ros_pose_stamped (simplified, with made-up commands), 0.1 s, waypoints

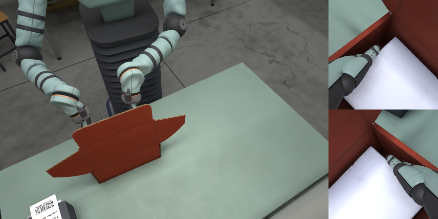R 544 -190 93, 29 80 -52, 38 -59 -71, 24, tips 46 87 62, 22 120 81, 4 126 89. L 541 -136 92, 37 -77 -52, -32 -64 70, 22, tips 47 -87 63, 22 -119 84, 3 -125 90. Base. Camera 968 -140 800, -54 19 -82, 36 93 -2
right_pose: {position: {x: 0.5444, y: -0.1904, z: 0.0929}, orientation: {x: -0.864, y: -0.109, z: -0.223, w: 0.437}}
right_gripper: {position: 0.0237}
right_thumb: {thumb_x: 0.0464, thumb_y: 0.0871, thumb_z: 0.0623}
right_index: {index_x: 0.0220, index_y: 0.1204, index_z: 0.0814}
right_middle: {middle_x: 0.0036, middle_y: 0.1265, middle_z: 0.0889}
left_pose: {position: {x: 0.5413, y: -0.1359, z: 0.0924}, orientation: {x: 0.870, y: -0.065, z: 0.245, w: 0.422}}
left_gripper: {position: 0.0222}
left_thumb: {thumb_x: 0.0468, thumb_y: -0.0872, thumb_z: 0.0625}
left_index: {index_x: 0.0223, index_y: -0.1189, index_z: 0.0836}
left_middle: {middle_x: 0.0032, middle_y: -0.1250, middle_z: 0.0897}
base: {forward: 0.0000, left: 0.0000, turn_left: 0.000}

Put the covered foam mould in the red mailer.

right_pose: {position: {x: 0.5438, y: -0.1905, z: 0.0931}, orientation: {x: -0.864, y: -0.109, z: -0.223, w: 0.438}}
right_gripper: {position: 0.0231}
right_thumb: {thumb_x: 0.0465, thumb_y: 0.0871, thumb_z: 0.0624}
right_index: {index_x: 0.0219, index_y: 0.1204, index_z: 0.0815}
right_middle: {middle_x: 0.0036, middle_y: 0.1272, middle_z: 0.0870}
left_pose: {position: {x: 0.5413, y: -0.1362, z: 0.0922}, orientation: {x: 0.868, y: -0.062, z: 0.246, w: 0.428}}
left_gripper: {position: 0.0225}
left_thumb: {thumb_x: 0.0473, thumb_y: -0.0872, thumb_z: 0.0622}
left_index: {index_x: 0.0223, index_y: -0.1207, index_z: 0.0808}
left_middle: {middle_x: 0.0043, middle_y: -0.1261, middle_z: 0.0881}
base: {forward: -0.0003, left: 0.0001, turn_left: 0.000}
